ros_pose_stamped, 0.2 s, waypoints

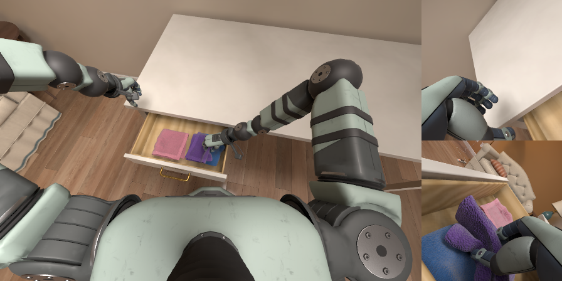R 364 7 738, 0 18 -98, 3 98 18, 3, tips 24 32 104, 19 51 106, 4 44 104, -9 40 100. L 486 277 942, -1 0 -100, -100 0 1, 40, tips 13 -13 104, 18 -66 105, 4 -66 105, -10 -66 102. Base. Head 0 66. Camera 114 1 1395, 41 0 -91, 0 -100 0
right_pose: {position: {x: 0.3641, y: 0.0070, z: 0.7383}, orientation: {x: 0.016, y: 0.996, z: 0.092, w: 0.000}}
right_gripper: {position: 0.0031}
right_thumb: {thumb_x: 0.0236, thumb_y: 0.0318, thumb_z: 0.1043}
right_index: {index_x: 0.0188, index_y: 0.0506, index_z: 0.1064}
right_middle: {middle_x: 0.0038, middle_y: 0.0444, middle_z: 0.1042}
right_ring: {ring_x: -0.0095, ring_y: 0.0400, ring_z: 0.1005}
left_pose: {position: {x: 0.4858, y: 0.2767, z: 0.9416}, orientation: {x: 0.707, y: -0.707, z: -0.004, w: 0.004}}
left_gripper: {position: 0.0404}
left_thumb: {thumb_x: 0.0130, thumb_y: -0.0128, thumb_z: 0.1043}
left_index: {index_x: 0.0177, index_y: -0.0655, index_z: 0.1053}
left_middle: {middle_x: 0.0038, middle_y: -0.0661, middle_z: 0.1049}
left_ring: {ring_x: -0.0103, ring_y: -0.0662, ring_z: 0.1020}
base: {forward: 0.0000, left: 0.0000, turn_left: 0.000}
head: {pan: -0.001, tilt: 1.150}

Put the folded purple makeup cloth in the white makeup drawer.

right_pose: {position: {x: 0.3630, y: 0.0051, z: 0.7387}, orientation: {x: 0.016, y: 0.997, z: 0.079, w: 0.000}}
right_gripper: {position: 0.0006}
right_thumb: {thumb_x: 0.0166, thumb_y: 0.0528, thumb_z: 0.0943}
right_index: {index_x: 0.0168, index_y: 0.0366, index_z: 0.1004}
right_middle: {middle_x: 0.0038, middle_y: 0.0454, middle_z: 0.1032}
right_ring: {ring_x: -0.0104, ring_y: 0.0470, ring_z: 0.1025}
left_pose: {position: {x: 0.4859, y: 0.2771, z: 0.9415}, orientation: {x: 0.707, y: -0.707, z: -0.006, w: 0.000}}
left_gripper: {position: 0.0407}
left_thumb: {thumb_x: 0.0127, thumb_y: -0.0122, thumb_z: 0.1047}
left_middle: {middle_x: 0.0039, middle_y: -0.0663, middle_z: 0.1046}
left_ring: {ring_x: -0.0102, ring_y: -0.0662, ring_z: 0.1019}
base: {forward: -0.0001, left: -0.0006, turn_left: -0.001}
